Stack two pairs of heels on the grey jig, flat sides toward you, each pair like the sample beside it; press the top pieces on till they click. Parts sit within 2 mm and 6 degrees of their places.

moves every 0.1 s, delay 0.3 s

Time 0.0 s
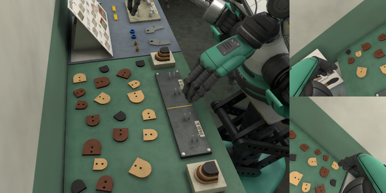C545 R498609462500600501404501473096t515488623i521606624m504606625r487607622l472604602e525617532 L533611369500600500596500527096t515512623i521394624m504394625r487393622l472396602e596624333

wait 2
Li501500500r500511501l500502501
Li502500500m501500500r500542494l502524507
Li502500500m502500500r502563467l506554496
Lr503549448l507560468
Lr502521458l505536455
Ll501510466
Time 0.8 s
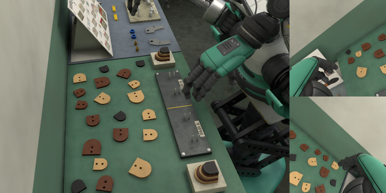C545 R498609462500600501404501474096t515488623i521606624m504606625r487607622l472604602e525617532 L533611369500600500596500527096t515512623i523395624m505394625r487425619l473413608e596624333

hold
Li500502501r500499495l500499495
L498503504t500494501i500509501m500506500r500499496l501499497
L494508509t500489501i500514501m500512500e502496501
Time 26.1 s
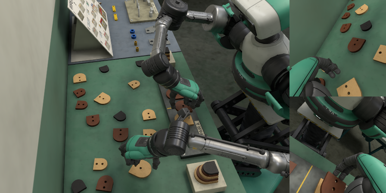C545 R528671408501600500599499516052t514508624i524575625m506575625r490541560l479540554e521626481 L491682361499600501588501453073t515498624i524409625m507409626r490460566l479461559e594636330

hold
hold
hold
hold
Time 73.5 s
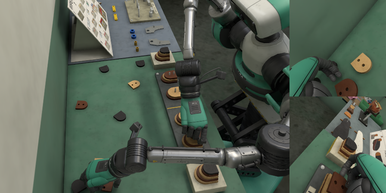C545 R534678384500600499516499401023t516521606i516573608m506544567r490542560l478541554e539596484 L464687347499600500599501485054t515488625i524419626m506420625r490460566l479461559e572636342

R500507500 Lt499495500i500506500m500505500
R500505499 Lt500500499i500506500m500501500
Re497503501 Lt500496499i500502499m500501499
Lt500494499m500502499r500499498l500499498
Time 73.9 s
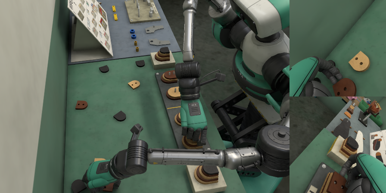C545 R534681384499600498516498401023t516521606i516573608m506544567r490542560l478541554e538598483 L464688347499600500599501484045t515486625i524426626m506426626r490460566l479461559e572637342

Lt500492500m500503499r500500497l501500497
Lr500500497l501500497
Li499502500r500500497l500500498
hold
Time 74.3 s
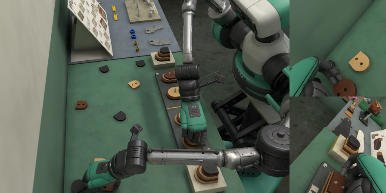C545 R534682384500600498516498401023t516521606i517573608m506544567r490542560l478541554e537599483 L464689347499600500599501484045t515487624i524427625m506427625r490460565l478461559e571637342

Rt501501500i500497499 Lr500499498l500499499
Ri500499500
R499498500t500499500i500501500
R500493500t499499500
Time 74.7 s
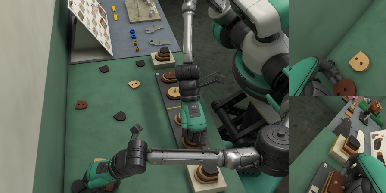C545 R534682384499600498516498401023t516521606i517573608m506544567r490542560l478541554e537598483 L464689347499600500599501484044t515486624i523427625m506428625r490460561l478461556e571637342

R499486502t499498500i500502500 L500503499
R493478510500498500500t499497500i500502500 L500498499
R485474521500496500500t499494502i499506502m500500501r500500501l500500501 L501490500500499501500
R474480535500493500500m500499504r500500502l500500502 L503479506500496501500
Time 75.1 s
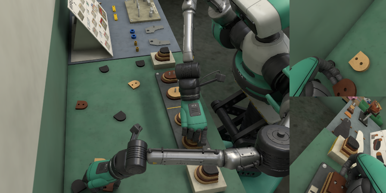C545 R534680384499600498516498401025t516519607i516574608m506544567r490542560l478541554e537598484 L464689347499600500599501484044t515486624i523427625m506428625r490459561l478460555e571637342

R468490546501491500500t500497502m500499505e475518547 L509471514500492501500
R464499552501490500500m500500504r500500502l500500502 L518473527500484500500
R463503553501490500500m500500503r500500502 L527479539500477500500e521469496
R463504553501490500500r500500502l500500502 L533485549500472500500
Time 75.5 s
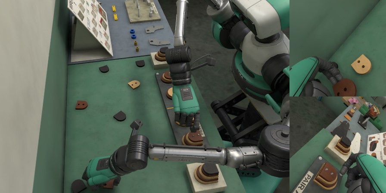C545 R524672397499600498525499403033t515514609i515580610m506543571r490542561l478541556e532599499 L466682350498600500599502490044t515486625i523427625m506427625r490459561l478460555e574634341

R463504553501490500500r500500502 L537490554500469500500
R463505553501490500500 L538493556500467499500
R463505553501490500500r500499501l501499501 L537494557500467499500e489472522
R462505553502490500500r500499501 L537494557500467499500e482472530
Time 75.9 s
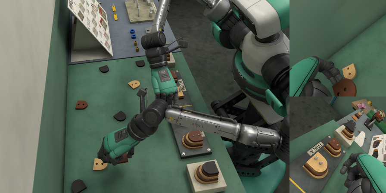C545 R511673417499600498536499407034t516513609i515580610m506543574r490541563l478541558e527607514 L477675365498600500598502522044t515486625i523427625m506427625r490459561l478460555e580624340

R463505552502490500500 L538494557501467499500e478474536
R464509551501490500500r500500501 L538494557501467499500e475477542
R466513549501490500500r500500501l500499501 L538494557500467498500e474479547
R473523538501492500500 L538494557500467498500e475483550
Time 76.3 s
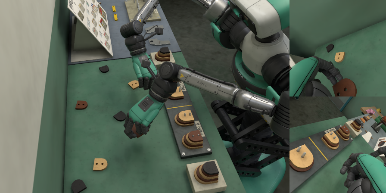C545 R496675439500600499549500413034t516513609i515580610m506543574r490541565l478540559e525615527 L492673388498600499577502564044t515486625i523427625m506427625r490459561l478460555e578613347

R482529525501495500500 L539494557501467498500e477487552
R491528512 L539494557501467498500e480491552
R497520504 L538495556501468498500e484493553
R501511500 L535500551501472498500e492490552
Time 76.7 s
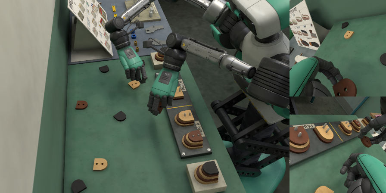C545 R484682456500600499560499420034t516513609i515580610m506543574r490540566l478539560e524622533 L507670411498600499539502592044t515486625i523427625m506427625r490459561l478460555e568605365

L529505542501476499500e495494544
L519510528501484499500e492504526
L511513516501491498500e487515509
L504509506e490512501
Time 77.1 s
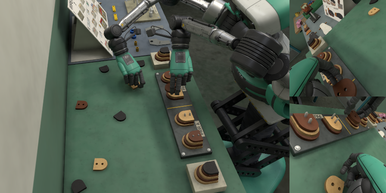C545 R482689458500600500560500420034t516513609i515580610m506543574r490540566l478539560e522626533 L522669432499600499497501600044t515486625i523427625m506427625r490459561l478460555e562600386

Le495506500
R500499500 L501500501
hold
hold
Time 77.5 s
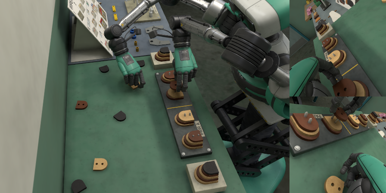C545 R482689458500600500560500420034t516513609i515580610m506543574r490540566l478539560e522626533 L526673438500600499485501599044t515486625i523427625m506427625r490459561l478460555e558603393

hold
R501506500t501506498i501495498 L500502499
R501511499 L501504499
R500511500t501504498i501496498 L501506500
R500507500t500502499i500496500 L500507500e495507498
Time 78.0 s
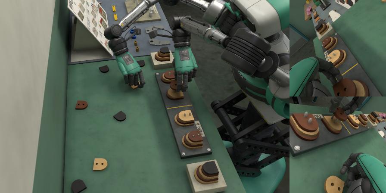C545 R482689458500600500560500420034t516513609i515580610m506543574r490540566l478539560e522626533 L526673438500600499485501599044t515486625i523427625m506427625r490459561l478460555e558604393

R500504500t500504499i500495500 L500511500e493510497
Ri500495500 L500513500e491514495
Rt500499500i500499500 L500511500
Rt500501499i500498499m500500498r500500498l501501498 L500507500
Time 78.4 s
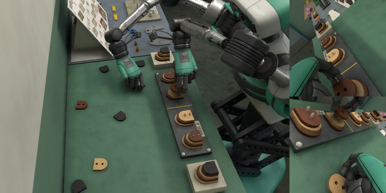C545 R482693458500600500560500420025t516519607i516575607m506543574r490540566l478539560e522627533 L526676438500600499485501599044t515486625i523427625m506427625r490459561l478460555e557605392

R500502501m500500497r500500497
R500502501m500500497r500500497l501500497
Rm500500497r500500497l500500498
hold
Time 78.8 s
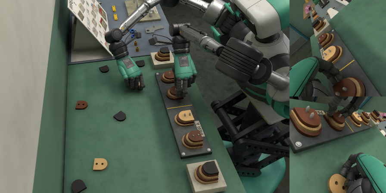C545 R483693458500600500560500420024t516519606i517573607m506543573r490540566l478539559e522627533 L526680438500600499485501599044t515486625i523427625m506427625r490459561l478460555e555609391

Rt500502500i500497500m500500497r500501498l500501498 Lt500495500i501502500m500502500l500500499
Lt500498500i500501500m500501500l500500499
L500498500t500501500i500499500m500499500l500500501
L500495500t500501500i499499500l500500501
L500492500t500502500i500498500m500498500
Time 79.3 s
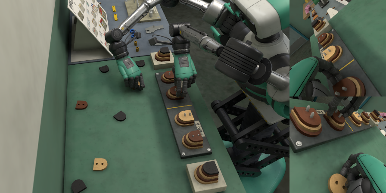C545 R483693458500600500560500420023t516521606i517573607m506543569r490541561l479540556e522628533 L526680438500600499485501599044t515486625i524427626m506427625r490459561l478460555e555609391

L500486500t500503500i500497500m500497500e507489502
L500480500t500507500i500490500m500490500r500500502l500500501e512482505
L500479501t500504500r500501504l500500502e511484504
L500484501t500501500r500501504
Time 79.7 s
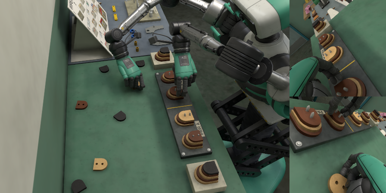C545 R483693458500600500560500420023t516521606i517573607m506543567r490541561l479540555e522627533 L526678438500600499485501599047t515487625i523425626m507426625r490459560l478460555e555608391

L500491500r500500502l501500502
Lr500500502
hold
Ll500501501
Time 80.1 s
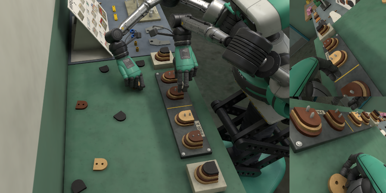C545 R483693458500600500560500420023t516521606i517573607m506543567r490541561l479540555e522627533 L526670438500600499485501599061t515492625i523416626m507416625r490460564l478460557e559603392

hold
Lt500502500i499497500m499505498
Lt500508501i497490501m498519489
Lt500516500i494484500m499537469
Lt501517498i494484498m500532461
Lt500512497i495490497m501517464l501500501
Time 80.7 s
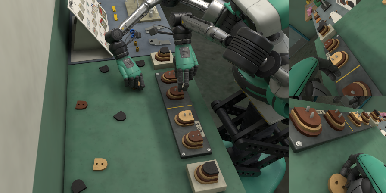C545 R483693458500600500560500420023t516521606i517573607m506543567r490541561l479540555e522627533 L526670438500600499485501599061t515492625i523415626m506417625r490460566l478461559e559603392

hold
Lm501501492
hold
Lm500500499
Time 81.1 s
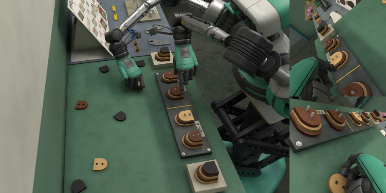C545 R483693458500600500560500420023t516521606i517573607m506543567r490541561l479540555e522627533 L526670438500600499485501599070t515511623i516395624m506456579r490460566l479461559e559603392

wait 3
R500496500t501502499m500501500r500500499l500500499 L496500496500503500500t500490502i500504501e503497498
R501489501501499500500t501503499i500496500m500501499r500501498 L491500490500506500500t500484502i500510502e506494496
R502479500500496500500m500501498l500500498 L484500483500511501500t501484498i500512501e508492491
R505473500500491500500r500501498l500501498 L478500476500516501500t500488493i500507499e507495484
